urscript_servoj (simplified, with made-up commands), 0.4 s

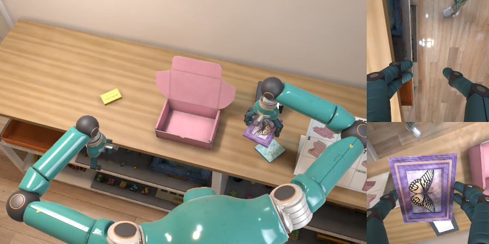R joints 68 80 -39 117 97 -102 9, 400 -301 213, 0 0 -100, 71 70 0, 95, tips 0 -60 146, 12 51 147, -12 52 147. L joints 71 78 -50 113 92 -94 21, 433 296 171, 2 0 -100, -86 51 -2, 53, tips 0 35 145, 12 -35 147, -12 -35 147. Torso joints 468. Base. Camera -292 105 1459, 53 -9 -84, -22 -97 -4
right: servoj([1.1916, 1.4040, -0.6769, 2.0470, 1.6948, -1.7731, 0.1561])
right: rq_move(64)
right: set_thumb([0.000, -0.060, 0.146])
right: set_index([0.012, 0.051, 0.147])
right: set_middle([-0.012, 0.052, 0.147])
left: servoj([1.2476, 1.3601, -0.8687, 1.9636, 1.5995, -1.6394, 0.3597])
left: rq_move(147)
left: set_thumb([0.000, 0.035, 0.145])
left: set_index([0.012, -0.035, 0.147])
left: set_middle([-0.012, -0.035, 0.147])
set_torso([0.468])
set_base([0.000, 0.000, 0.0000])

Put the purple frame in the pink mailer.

right: servoj([1.1949, 1.3997, -0.6791, 2.0423, 1.6935, -1.7769, 0.1556])
right: rq_move(94)
right: set_thumb([0.000, -0.043, 0.147])
right: set_index([0.012, 0.037, 0.147])
right: set_middle([-0.012, 0.037, 0.147])
left: servoj([1.2470, 1.3599, -0.8689, 1.9624, 1.5989, -1.6382, 0.3585])
left: set_middle([-0.012, -0.035, 0.146])
set_base([0.035, 0.065, -0.1830])
